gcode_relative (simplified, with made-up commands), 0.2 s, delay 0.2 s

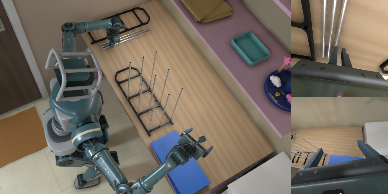R 513 -413 446, 74 36 -57, 44 -90 0, 110. L 361 533 30, -16 -4 -99, 18 -98 1, 13. Base. Camera 8 -785 1728, 23 44 -87, 94 -32 8

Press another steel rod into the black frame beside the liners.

T2 G91 G1 X0.1 Y0.7 Z-7.8
